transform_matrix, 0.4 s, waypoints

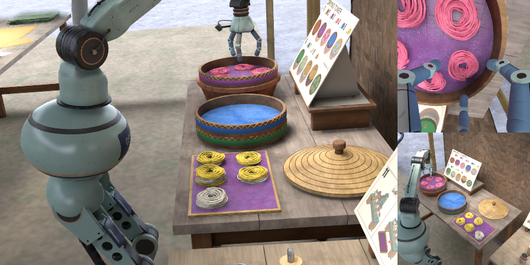R 474 459 156, 0 0 -100, 31 95 0, 88, tips 0 -52 147, 46 26 146, -45 26 147. Base. Camera 387 -1579 690, -5 92 -38, 100 2 -8
matrix: -0.952 0.307 0.004 0.474 0.307 0.952 0.000 0.459 -0.004 0.001 -1.000 0.156; gripper: 0.088; thumb: 0.000 -0.052 0.147; index: 0.046 0.026 0.146; middle: -0.045 0.026 0.147
base: 0.000 0.000 0.000

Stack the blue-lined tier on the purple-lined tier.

matrix: -0.952 0.307 0.002 0.474 0.307 0.952 -0.002 0.459 -0.002 -0.001 -1.000 0.164; gripper: 0.089; middle: -0.046 0.026 0.147
